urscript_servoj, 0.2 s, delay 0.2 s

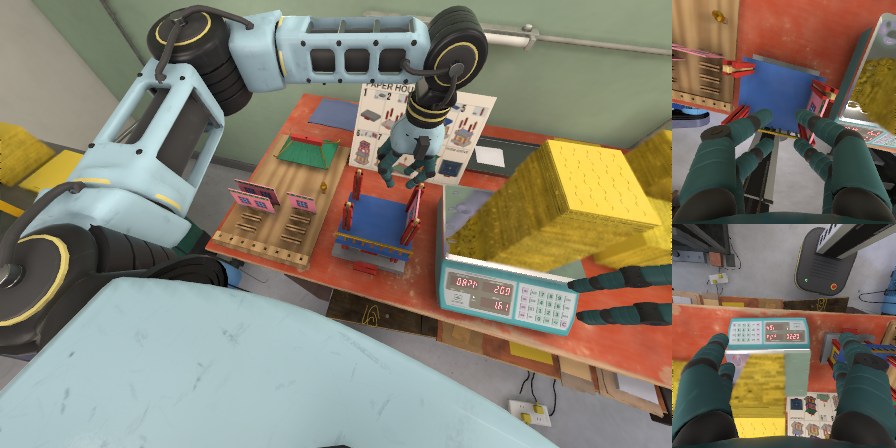R joints 153 82 -122 135 -62 105 133, 302 -282 1195, 0 0 -100, -21 98 0, 112, tips 19 -66 131, 19 66 131, -19 66 131, -19 -66 131. L joints 100 23 -91 94 -81 94 3, 456 43 1119, 0 3 -100, 37 -93 -3, 23, tips 19 19 131, 19 -20 131, -19 -19 131, -19 19 131. Torso joints 786. Base. Head 25 60. Camera 114 27 1469, 45 21 -87, 43 -91 0
servoj([2.6709, 1.4275, -2.1305, 2.3624, -1.0851, 1.8381, 2.3137]) # right
rq_move(0) # right
set_thumb([0.019, -0.066, 0.131]) # right
set_index([0.019, 0.066, 0.131]) # right
set_middle([-0.019, 0.066, 0.131]) # right
set_ring([-0.019, -0.066, 0.131]) # right
servoj([1.7499, 0.3951, -1.5807, 1.6357, -1.4111, 1.6476, 0.0533]) # left
rq_move(204) # left
set_thumb([0.019, 0.019, 0.131]) # left
set_index([0.019, -0.020, 0.131]) # left
set_middle([-0.019, -0.019, 0.131]) # left
set_ring([-0.019, 0.019, 0.131]) # left
set_torso([0.786])
set_base([0.000, 0.000, 0.0000])
set_head([0.4392, 1.0467])

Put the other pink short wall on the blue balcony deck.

servoj([2.6698, 1.4296, -2.1318, 2.3647, -1.0885, 1.8378, 2.3137]) # right
servoj([1.7605, 0.6401, -1.6111, 1.7822, -1.4088, 1.6379, 0.3229]) # left
rq_move(203) # left
set_thumb([0.019, 0.020, 0.131]) # left
set_torso([0.787])
set_base([0.000, 0.000, -0.0003])
